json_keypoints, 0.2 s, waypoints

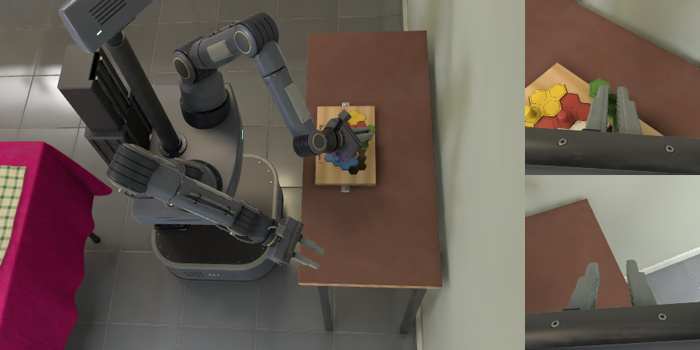R 432 -391 887, 79 -26 -55, -31 -95 -1, 30. L 562 -4 839, 69 45 -57, 55 -84 -1, 9. Base. Camera 519 -868 2386, -14 42 -89, 99 7 -13
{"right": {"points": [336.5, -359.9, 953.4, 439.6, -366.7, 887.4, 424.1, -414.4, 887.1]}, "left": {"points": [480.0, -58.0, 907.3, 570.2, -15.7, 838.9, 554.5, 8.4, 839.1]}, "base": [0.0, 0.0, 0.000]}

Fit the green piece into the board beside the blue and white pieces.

{"right": {"points": [336.6, -359.9, 953.4, 439.7, -366.6, 887.5, 424.2, -414.3, 887.2]}, "left": {"points": [484.7, -88.5, 906.0, 563.9, -28.8, 837.7, 550.3, -14.1, 837.8]}}
